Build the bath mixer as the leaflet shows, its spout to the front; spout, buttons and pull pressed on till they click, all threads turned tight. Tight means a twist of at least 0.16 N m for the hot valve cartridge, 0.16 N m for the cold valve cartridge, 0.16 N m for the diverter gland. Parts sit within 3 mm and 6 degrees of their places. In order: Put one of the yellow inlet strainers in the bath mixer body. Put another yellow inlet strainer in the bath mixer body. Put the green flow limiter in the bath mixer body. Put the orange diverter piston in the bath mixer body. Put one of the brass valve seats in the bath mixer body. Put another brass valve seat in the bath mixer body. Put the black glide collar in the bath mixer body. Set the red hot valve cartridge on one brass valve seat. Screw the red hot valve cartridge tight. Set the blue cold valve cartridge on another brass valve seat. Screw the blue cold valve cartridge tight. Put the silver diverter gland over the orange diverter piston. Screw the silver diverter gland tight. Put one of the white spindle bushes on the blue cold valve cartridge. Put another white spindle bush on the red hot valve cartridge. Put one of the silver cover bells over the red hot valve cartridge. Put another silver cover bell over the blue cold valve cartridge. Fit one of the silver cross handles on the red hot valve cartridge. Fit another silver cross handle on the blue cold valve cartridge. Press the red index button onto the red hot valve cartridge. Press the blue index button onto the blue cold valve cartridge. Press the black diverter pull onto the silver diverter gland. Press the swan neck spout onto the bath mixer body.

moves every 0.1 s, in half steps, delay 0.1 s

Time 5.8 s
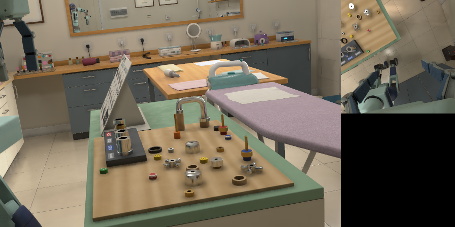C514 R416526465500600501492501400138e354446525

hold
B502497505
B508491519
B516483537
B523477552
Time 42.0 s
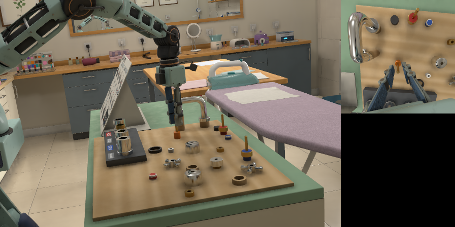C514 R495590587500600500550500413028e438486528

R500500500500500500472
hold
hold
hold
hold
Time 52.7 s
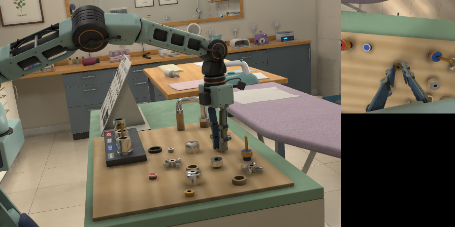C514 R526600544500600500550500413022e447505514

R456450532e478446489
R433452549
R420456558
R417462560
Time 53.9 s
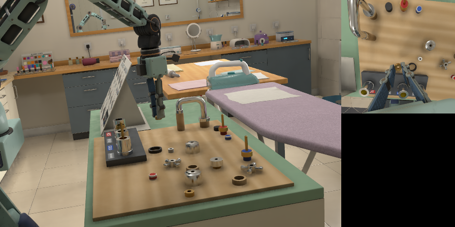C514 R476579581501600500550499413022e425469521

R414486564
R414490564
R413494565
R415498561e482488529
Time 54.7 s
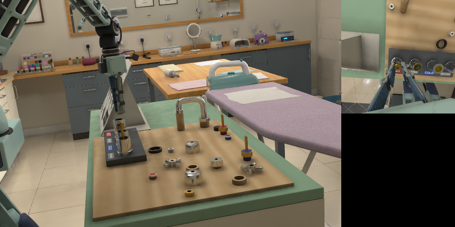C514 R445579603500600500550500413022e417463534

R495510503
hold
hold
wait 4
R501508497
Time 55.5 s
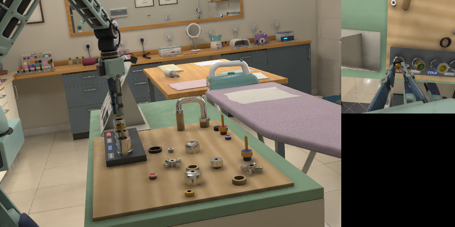C514 R444580603500600500550500413022e417464534

R500514496
R500518496
R499516498
R500510500
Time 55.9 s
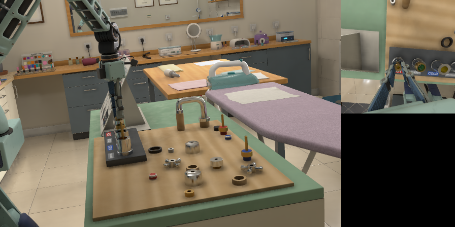C514 R444584603500600500550500413022e418465535

hold
hold
R500500500500500500513
hold
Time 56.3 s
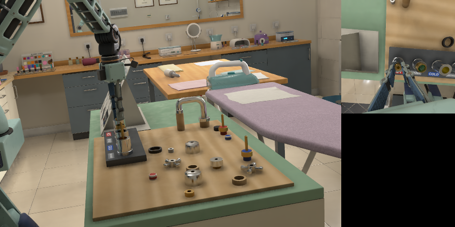C514 R444584603500600500550500413024e418465535

hold
hold
hold
hold
R507486487500500500508
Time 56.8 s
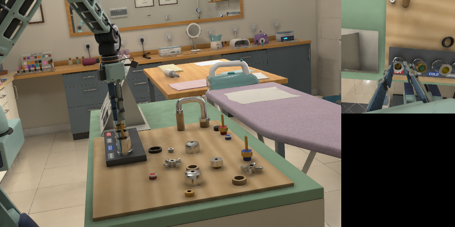C514 R444584603500600500550500413035e418465535

R514474467
R526476435
R539484410
R542490399e483486436
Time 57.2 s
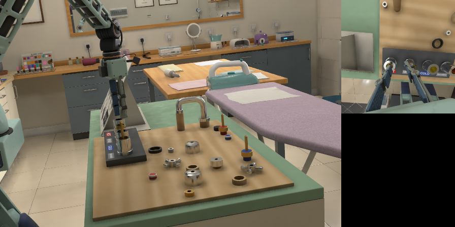C514 R450580590500600500550500413043e414461526

R542494399e486490439
R544498398e486494446
R544500398e486496450
R542500399e489498451
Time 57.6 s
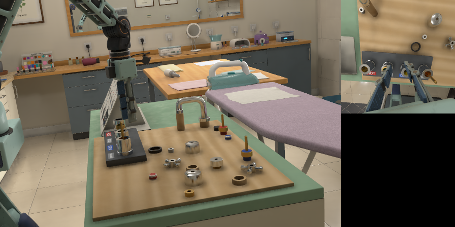C514 R459579568500600501550501413043e411459514

R544502398e492502452
R543504396e493506456
R543504396e495508455
R543504396e498510455
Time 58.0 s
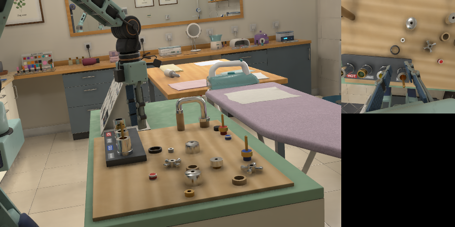C514 R468579546499600501550501413043e410460503

R542506399e501514456
R544508398e503518457
R543508396e506520458
R542510399e508522457
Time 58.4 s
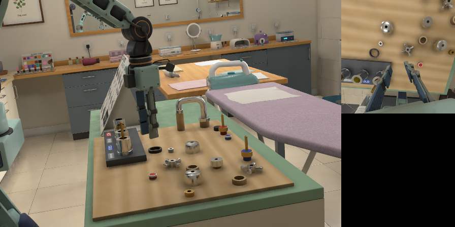C514 R478581524499600501550501413043e410464493

R542512399e509526458
R542514399e511530457
R542514399e513534458
R542518399e514538460
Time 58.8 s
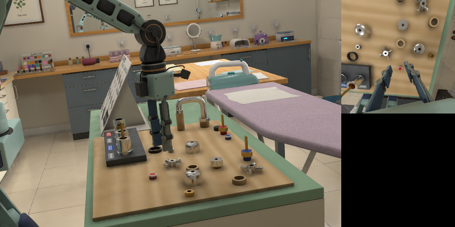C514 R487584502499600501550501413043e413471483

R542522399e517542461
R540528400e520548461
R539532405e522550465
R533536424e521546472
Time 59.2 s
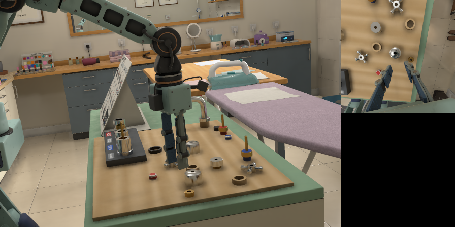C514 R496589481499600501550501413043e417482475

R524536445e519538480
R514532472e512526489
R505524488e506514494
R503510496e502504499
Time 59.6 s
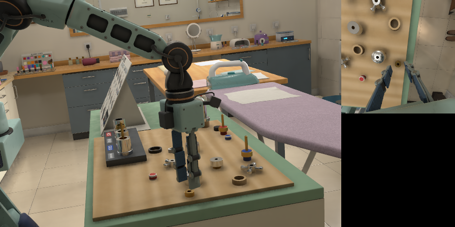C514 R500596473499600501550501413043e421488471

hold
R501500502
hold
hold
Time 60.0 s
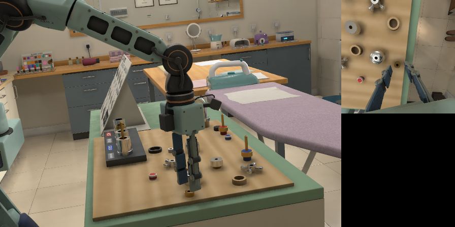C514 R500596473500600500550500413043e421488471

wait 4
R499508503
R500518504
R500524504
R501520502
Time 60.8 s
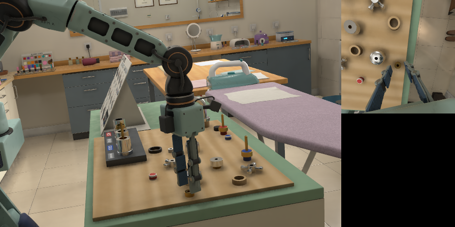C514 R500599473500600501550501413043e422490471

R500512500
hold
hold
R500500500500500500470
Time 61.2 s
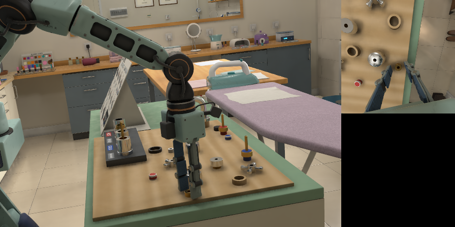C514 R500601473500600501550501413043e422490471

hold
hold
hold
hold
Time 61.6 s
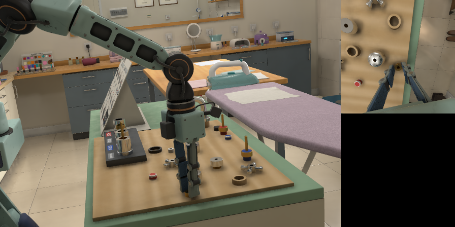C514 R500601473500600501550501413021e422490471

hold
hold
hold
R495480507500500500490
R490460519
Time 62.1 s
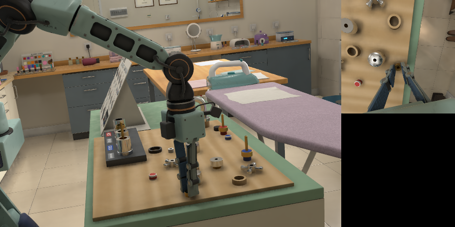C514 R500601474500600501550501413021e421489472

R477444545
R466442567
R459442578e466440530
R456448584e467446532
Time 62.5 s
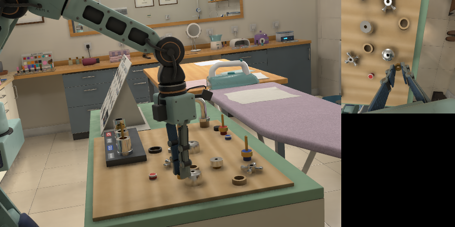C514 R494589484501600500550500413020e415477477

R455454587e468448536
R455456587e471452539
R454458590501500502500e471454542
R452462591e471458542
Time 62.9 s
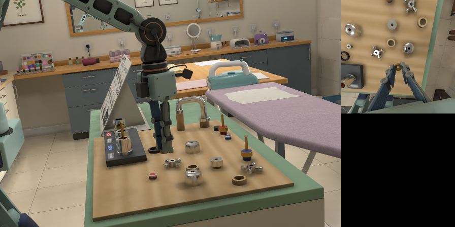C514 R484579503500600500550500413020e408466486

R453466593e472464543
R453468593e472466543
R451470594e474470544
R451474594e476472543
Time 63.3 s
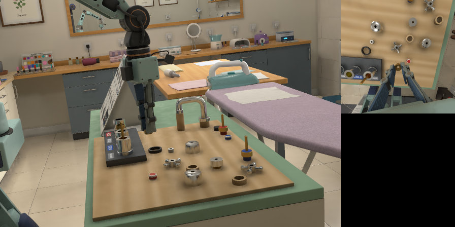C514 R474572522500600500550499413020e401458496

R451480594e478476542
R451484594e481480540
R450490595
R451500596
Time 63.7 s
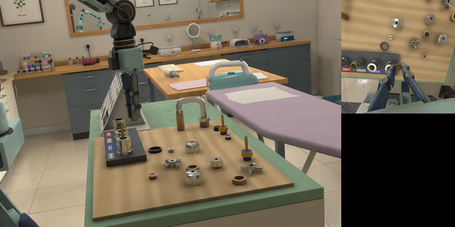C514 R463568542500600499550499413020e397453506

R453518593
R457534583
R470546560
R482550533
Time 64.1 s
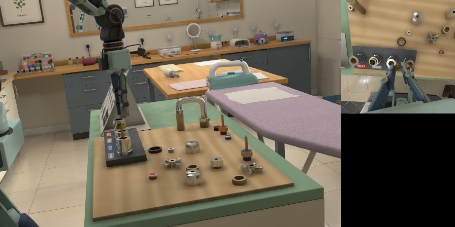C514 R453573561500600499550499413020e401453513

R491540517
R497526506
hold
hold
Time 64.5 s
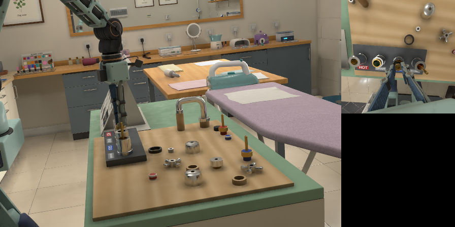C514 R451580564500600500550500413020e405456514

hold
R500500500
hold
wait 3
R499508498
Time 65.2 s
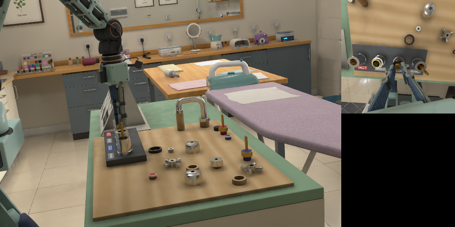C514 R451580564500600500550500413020e405456514

R498516497e512508493
R500518496
R501516497
R500510500
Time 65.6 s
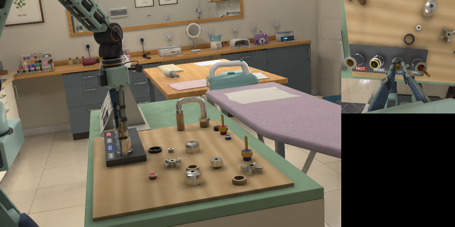C514 R451584563500600500550500413020e408457513

hold
hold
R500500500500500500514
hold
hold
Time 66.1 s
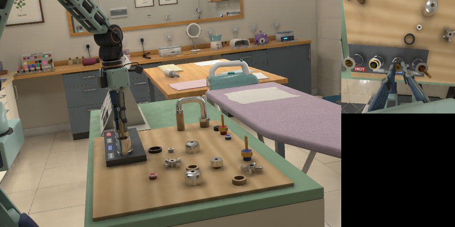C514 R451584564500600500550500413024e408457513

hold
hold
hold
R508482498500502500529
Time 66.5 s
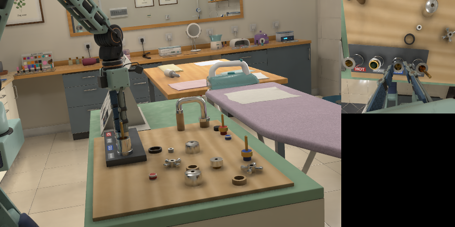C514 R451584564500600500550500413035e408457513

R525466495500504500500
R558476486500508500500
R587502479500510500500
R596534479500510500500
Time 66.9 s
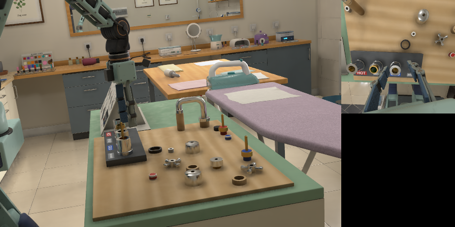C514 R463580561500600500545500411064e411460511

R583556481500510500500
R557566487500510500500
R533562493501508497500e543538499
R514544497
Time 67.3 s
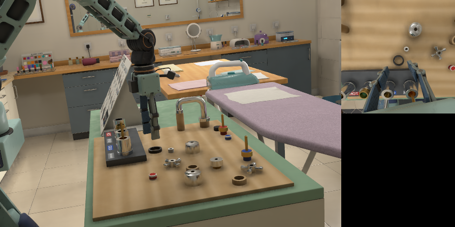C514 R476593558499600500539501408064e425470510

R503526501
R498512501499500498500
hold
hold
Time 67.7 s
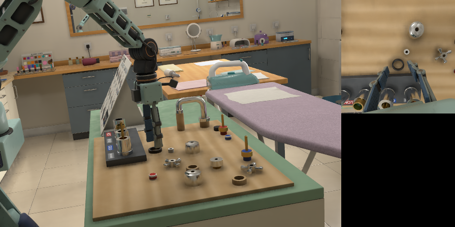C514 R476597558500600500538500408064e426472511

hold
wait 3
R500510500
R501520502
R501524502
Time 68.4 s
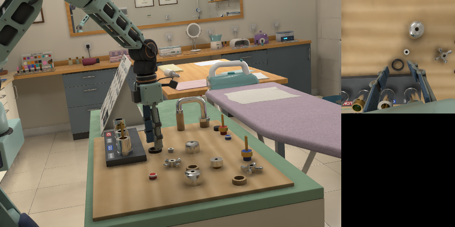C514 R476599558500600500538500408064e427473511

R499522503
R498512501
R499504498
hold
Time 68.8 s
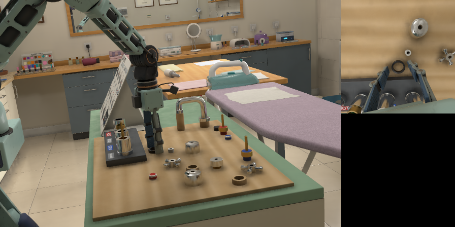C514 R476602558500600500539500408064e429474512

R500500500500502500470
R500500500
R500500500500500500500
hold
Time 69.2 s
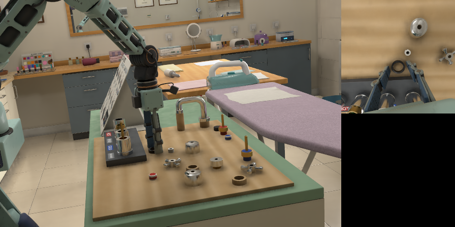C514 R476602558500600500538500407045e429474512

hold
hold
hold
hold
R498476501
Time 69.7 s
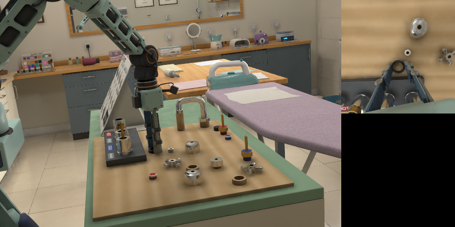C514 R476602558500600500538500408042e429474512

R494452506
R480428518
R462418535e453456506
R443426550
